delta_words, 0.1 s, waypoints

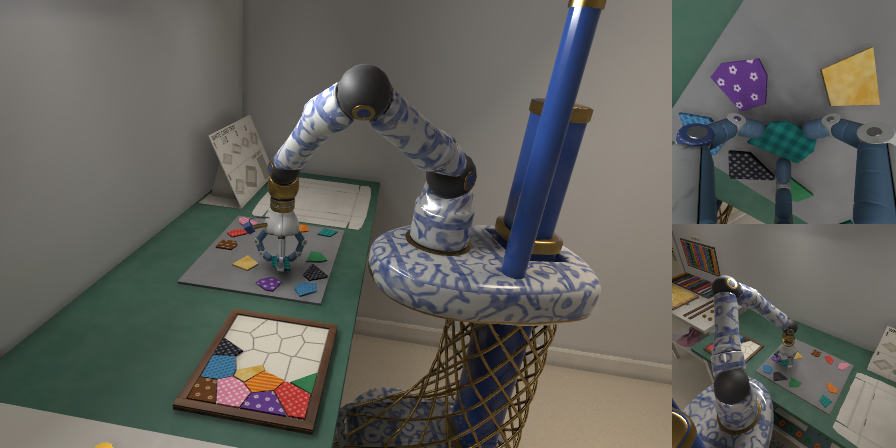R -95 563 1025, 0 100 -2, -12 2 99, 47, tips 0 -31 134, 27 14 133, -28 15 133. Base. Camera 594, 3 40 92, 100 -9 0

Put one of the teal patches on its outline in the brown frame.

R right 2 up 5 near 23 tipaway 0 close 15t500502499i494499498m506497497 B501500500
